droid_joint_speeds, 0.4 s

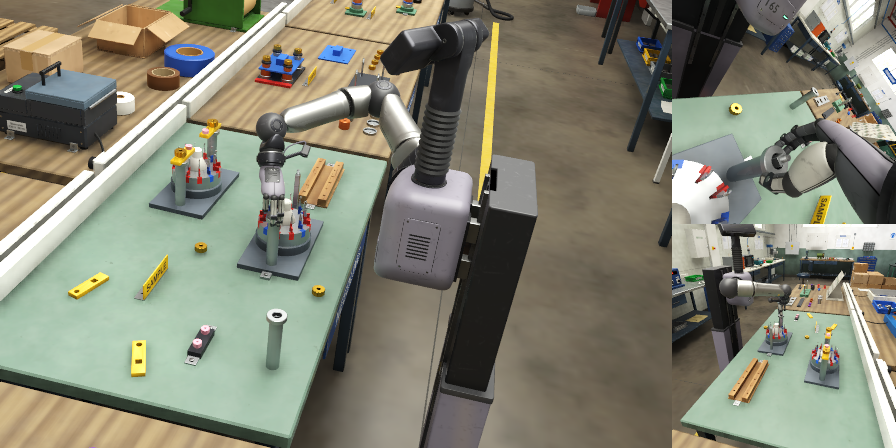R joints 122 63 57 115 -43 -67 -73, 377 -122 143, -1 -1 -100, -34 94 -1, 34, tips 13 14 105, 20 60 106, 5 61 105, -9 36 47. Torso joints 774. Base. Camera 36 1288 1000, 12 -85 -51, -97 -21 11

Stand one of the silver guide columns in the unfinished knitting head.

[0.00, 0.00, 0.00, 0.00, 0.00, 0.00, 0.00, 0.54, 0.000, -0.038, 0.005, 0.003, 0.025, 0.003, 0.000, 0.021, 0.004, 0.000, 0.000, 0.000, 0.000, 0.000, 0.000, 0.000]
